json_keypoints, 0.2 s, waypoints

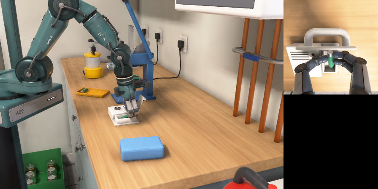R 477 167 937, 9 10 -99, 72 -69 0, 9, tips 0 -13 108, 10 11 109, -10 10 109. Camera 913 -640 1345, -41 85 -34, 90 44 0
{"arm": {"points": [466.0, 154.6, 1056.0, 466.8, 177.0, 937.3, 487.5, 157.2, 937.1], "thumb": [0.0, -12.5, 107.8], "index": [9.7, 10.6, 108.7], "middle": [-9.7, 10.4, 109.1]}}

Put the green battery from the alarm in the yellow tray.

{"arm": {"points": [466.1, 154.6, 1055.8, 470.1, 174.1, 937.1, 484.5, 160.2, 937.0], "thumb": [0.0, -7.0, 105.1], "index": [9.7, 6.2, 107.0], "middle": [-9.7, 6.1, 106.9]}}
